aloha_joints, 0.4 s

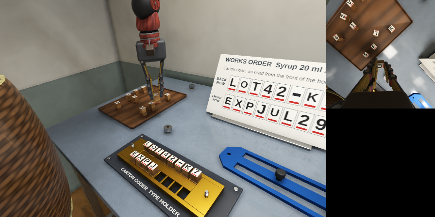R joints 23 22 46 86 1 26 -48, 523 -211 109, 0 0 -100, 41 -91 0, 19. Torso joints 414. Base. Camera -24 -451 370, 81 33 -49, 32 -94 -9
[0.408, 0.385, 0.795, 1.496, 0.009, 0.458, -0.834, 0.14, 0.414, 0.000, 0.000, 0.000]

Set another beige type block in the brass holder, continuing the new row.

[0.552, 0.279, 0.853, 1.637, 0.011, 0.377, -0.229, 0.09, 0.414, 0.000, 0.000, 0.000]
